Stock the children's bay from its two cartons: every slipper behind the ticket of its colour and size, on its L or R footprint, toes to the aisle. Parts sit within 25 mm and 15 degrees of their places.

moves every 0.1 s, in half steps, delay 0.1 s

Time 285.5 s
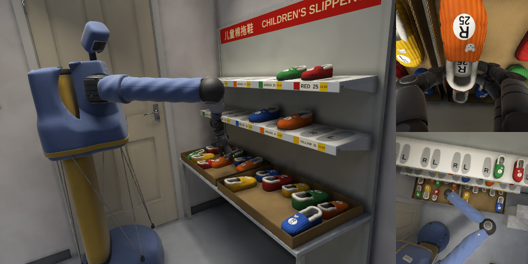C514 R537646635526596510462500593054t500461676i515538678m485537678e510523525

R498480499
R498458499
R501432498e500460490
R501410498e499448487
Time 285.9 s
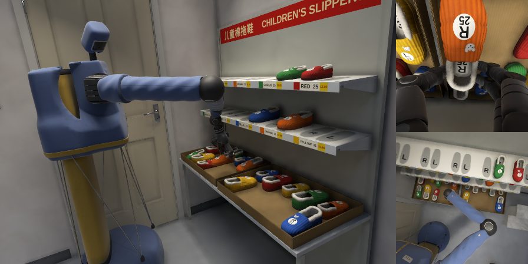C514 R537638634526596511462500593054t500461676i515538678m485537678e510519524

R502392497499498502500e496440485
R502388497e494438484
R504388498e493438485
R502388497e491442484
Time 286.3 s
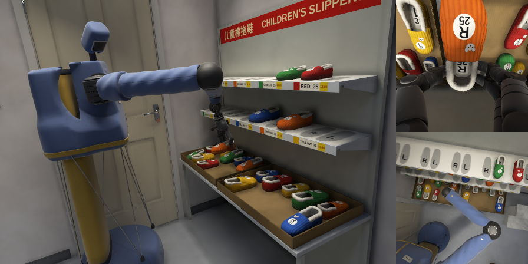C514 R538615633526596511461500592054t500461676i515538678m485537678e509505521

R502384497e491444484
R502386497500498500500e489440488
R501388498
R502386497
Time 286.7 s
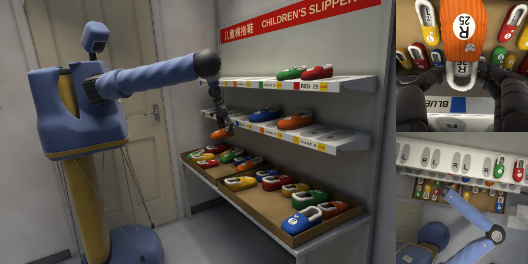C514 R539591632526596512460500592054t500461676i515538678m485537678e506492517

R502388497
R502388497e486444495
R502386497497498501500e485442497
R502384497e485444497
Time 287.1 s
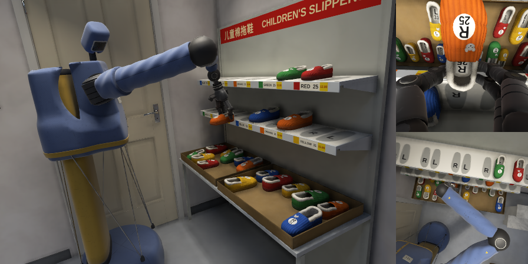C514 R540567631526596511460500591054t500461676i515538678m485537678e503479516

R501388498e483446496
R504386498e477430499
R502390497e471422500
R501386498500498500500e467416499
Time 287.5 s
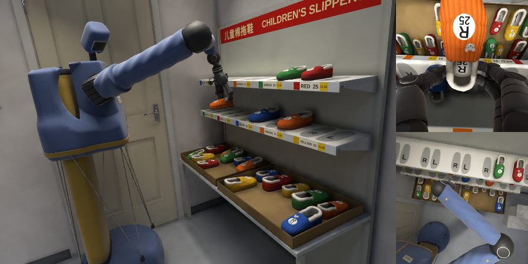C514 R541544630525596511459500591054t500461676i515538678m485537678e498464515

R499386497e463418501
R502386497e461418504
R502390497e460422509
R508394498e459422513
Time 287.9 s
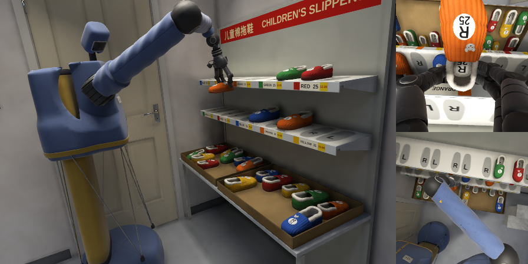C514 R541520629525596512458500591054t500461676i515538678m485537678e489445516

R526412508e462424527
R547436523e467426545
R572468537500498500500e475432568
R589492544e480440586
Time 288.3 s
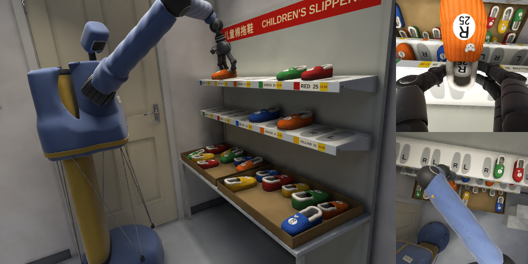C514 R551506633524596512458500591054t500461676i515538678m485537678e481428526

R597502545e495464591
R596504547e518496590
R596508547e534518589
R593512545e536530588
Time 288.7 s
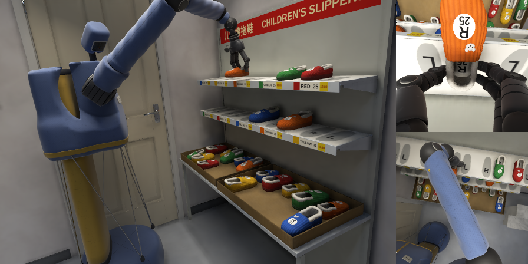C514 R573507643523597512457499590054t500461676i515538678m485537678e483424546

R581514541
R562516533e535540563
R538518522e530538538
R521518512
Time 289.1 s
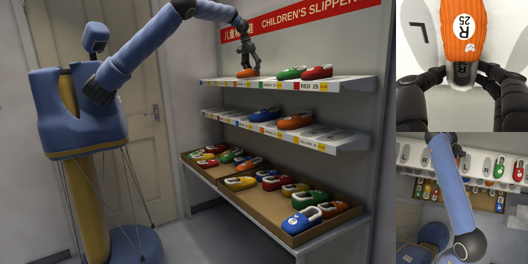C514 R588511649524596512457499590054t500461676i515538678m485537678e489431560

R505510506499500497500
hold
hold
hold
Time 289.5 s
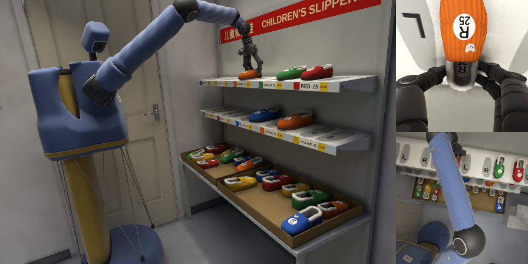C514 R589512650525596512457500590054t500461676i515538678m485537678e490432561

hold
R498500503
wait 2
Rt500514497i500489498m500490498
Rt500505499i500496499m500496499
Rt500499500i500501500m500501500
Rt500498500i500502500m500502500
Rt500497500i500503500m500503500
Rt500496500i500504500m500504500
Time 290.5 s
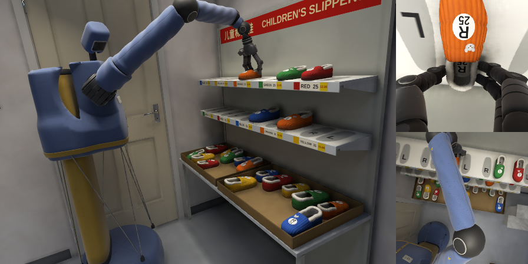C514 R589513650525596512457500590059t500458676i515540678m485539678e490432561

Rt500496500i500504500m500505500
hold
R494494501
R494480501
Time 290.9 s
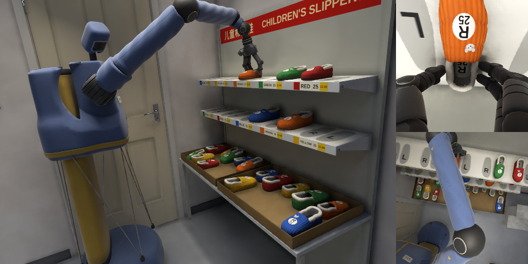C514 R589513650525596512457500590066t500455676i515544678m485543678e490432561

R493464500
R480448501
R462444503
R434458508
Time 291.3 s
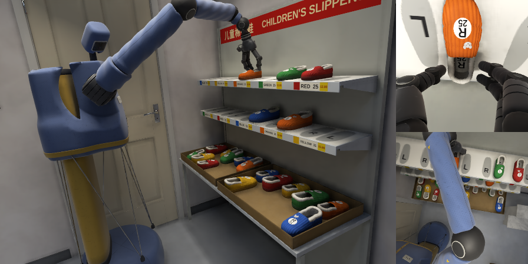C514 R585503650525596512457500590066t500455676i515544678m485544678e486427560

R410478514e481478468
R397490516e482480463
R392490516e479478464
R389492516e466464472
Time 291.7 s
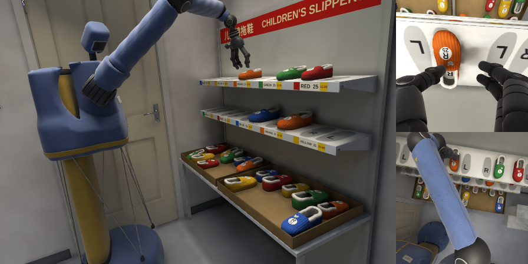C514 R565500653526596512457501590066t500455676i515544678m485544678e481421551

R388494518e465464476
R389500520e478478480
R394510524e491492484
R405532532e502504497
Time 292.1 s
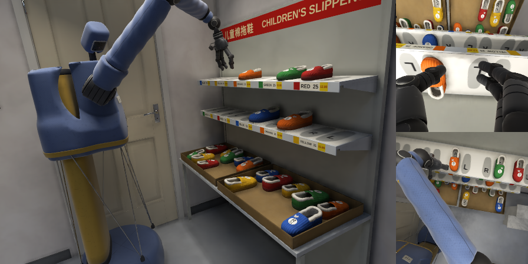C514 R541501657526596512457501590066t500455676i515544678m485544678e475415546

R420554539
R438572547
R455584551
R465590551501500503500e537536542
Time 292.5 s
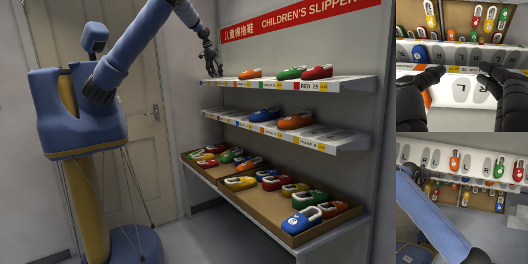C514 R528516666525596511458501591066t500455676i515544678m485544678e479419552

R469590549e534536545
R469590549e540546547
R470590550e548560547
R472590551
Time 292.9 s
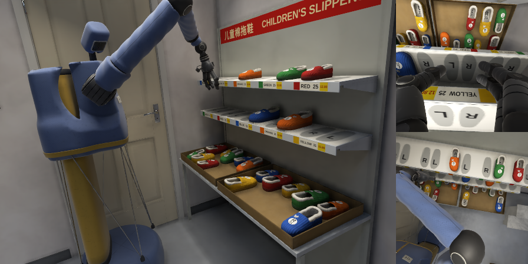C514 R522536677525596511458500591066t500455676i515544678m485544678e487428562

R470592550
R470592550500500500500
R470590550e526550564
R470590550e523548565
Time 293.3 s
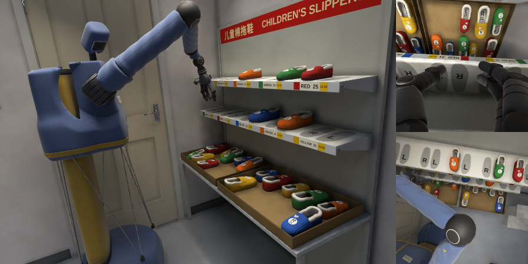C514 R517556688524596511458501591066t500455676i515544678m485544678e493439576

R472590548500498500500e523554562
R472590548e522558564
R470592550502500501500e519562564
R472588551502500501500e516562565
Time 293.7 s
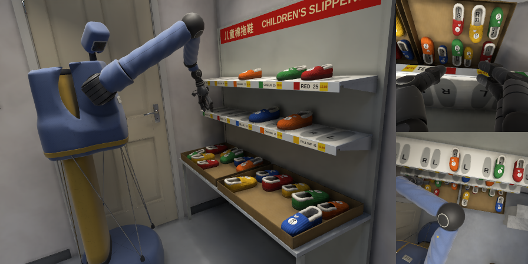C514 R511577698523597511458500591066t500455676i515544678m485544678e497450590

R473590550e513564565
R472590548e511566566
R470590550e508568566
R472590548e505570567
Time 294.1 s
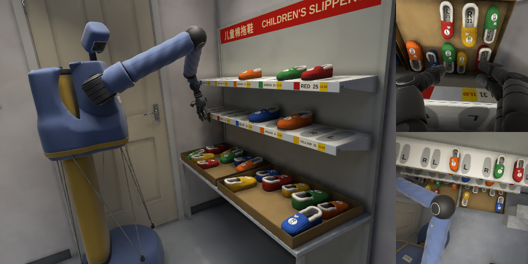C514 R505597709523597511458500591066t500455676i515544678m485544678e499463605

R472590548500500500500e502570564
R470590550e499576565
R470590550e495576564
R472590548e491576562
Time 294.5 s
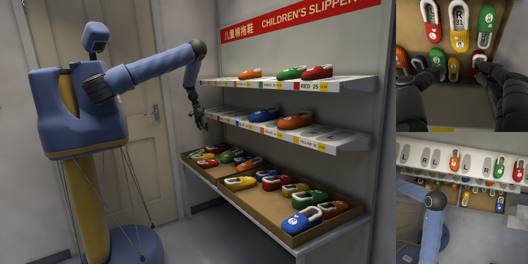C514 R500617720522597510458500591066t500455676i515544678m485544678e498478620

R472590548e488574560
R473590550e484578562
R473590550500498500500e484584555
R472586548e494616537
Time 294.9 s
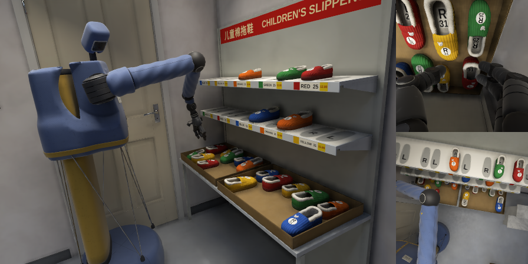C514 R494637730522597510457500590066t500455676i515544678m485544678e495494633

R475580543e498624520
R481562531e499602512
R486538520e499572502
R493516510e501544496
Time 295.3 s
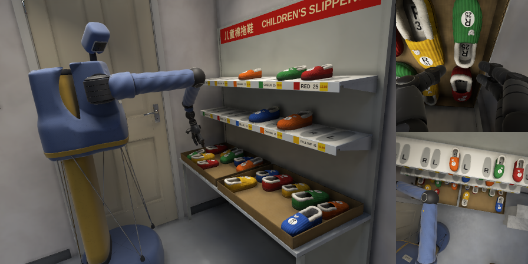C514 R490651738522597510457500590066t500455676i515544678m485544678e494515637

Re501520498
hold
hold
hold
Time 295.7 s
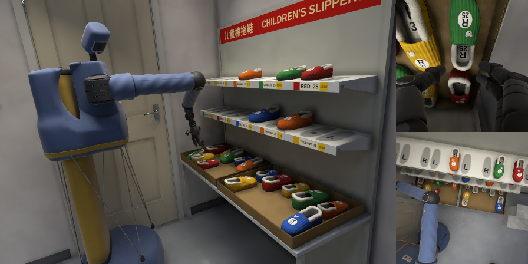C514 R490652738522597510457500590066t500455676i515544678m485544678e494517637

hold
R497498498
R498498496
hold
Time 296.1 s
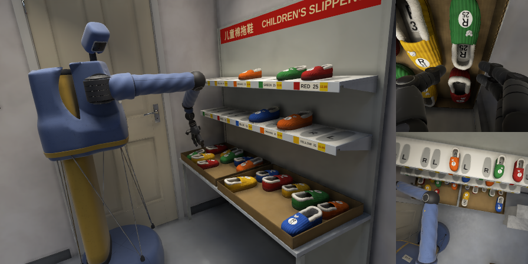C514 R490652738522597510457500590066t500455676i515544678m485544678e494517636

hold
hold
R497510498t500492500i500508500m500508500
R495524494
R496542492500498500500
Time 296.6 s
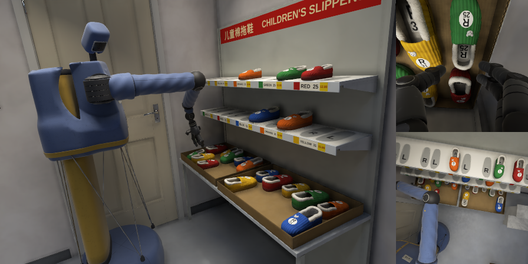C514 R490654737522597510457500590074t500451676i515547678m485547678e494519636

R497550493
R495546497e496532499
R496530499e494522505
R498514499e497512505
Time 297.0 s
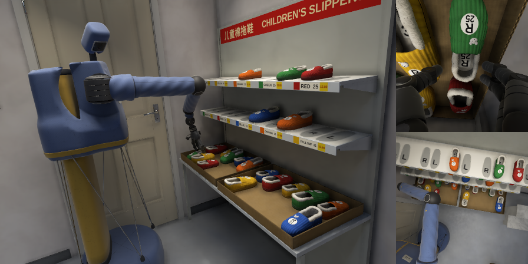C514 R490664736522597510456500590082t500447676i515551678m485551678e493525637

hold
hold
hold
hold
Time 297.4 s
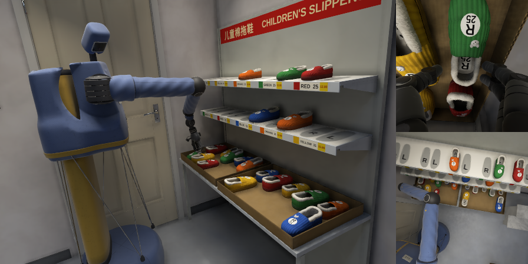C514 R490665736522597510456500590082t500447676i515551678m485551678e493526637

hold
R499496502
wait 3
Rt500509500i500491500m500491500
Rt500512500i500488500m500488500
Rt500512500i500488500m500488500
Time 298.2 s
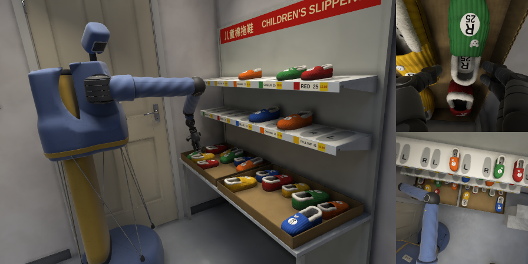C514 R490665736522597510456500590074t500451676i515548678m485547678e493526637

Rt500512500i500488500m500488500
Rt500511500i500488500m500488500
Rt500499500i500501500m500488500
Rt500506499i500496499m500497500
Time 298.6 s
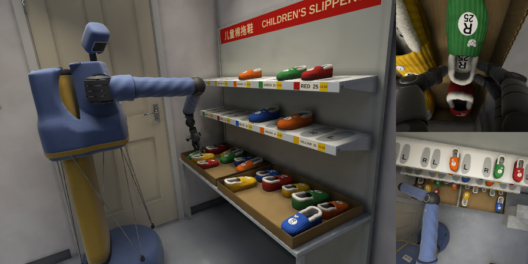C514 R490665736522597510456500590055t500460677i515539679m485536678e493526637

Rt500514497i500491498m500494498
Rt500521495i500486497m500490497
hold
R497492501t500520495i500484497m500486497
R497480501t500519495
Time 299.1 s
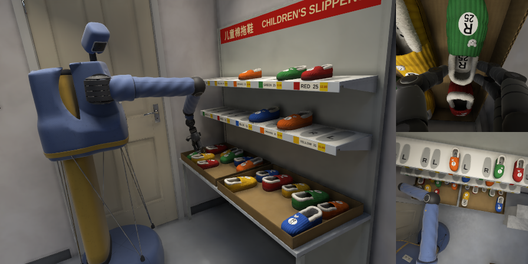C514 R490665736522597510456500590053t500462676i515539678m485536678e493526637

R499460502
R500438500
R500426500e507452490
R497424501e508450491
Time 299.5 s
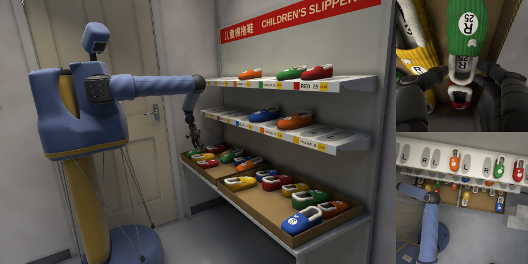C514 R490655736522597511456500590053t500462676i515539678m485536678e495518635

R500432500e507460493
R498456499
R502466501
hold
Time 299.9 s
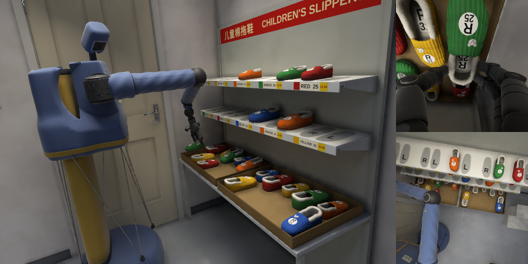C514 R490643736522597511456500590053t500462676i515539678m485536678e496511634

hold
hold
R504486488
R511474474e516482470
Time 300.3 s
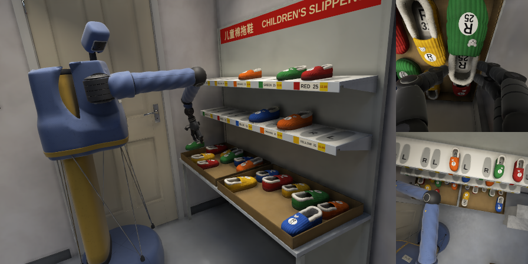C514 R490642736522597510456500590053t500462676i515539678m485536678e496510633

R521456452e526464448
R530442436e532454432
R535432425e534452422
R537430421499500502500e533448413
